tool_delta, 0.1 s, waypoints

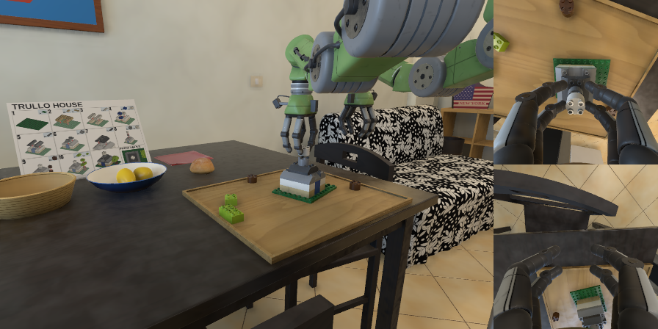R 387 151 999, 0 100 0, 54 0 -84, 45, tips 18 -31 147, 18 30 147, -18 30 147, -18 -30 146. L 149 163 797, 0 100 0, 66 0 75, 25, tips 19 20 146, 18 -20 146, -18 -21 147, -18 22 147. Base. Camera 303, 0 26 97, 100 1 0

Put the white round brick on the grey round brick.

R500500500499500500499t500500500i500500500m500500500r500500500 L499500506501500501501t500500500i500500500m500510497r500490497 B500500500
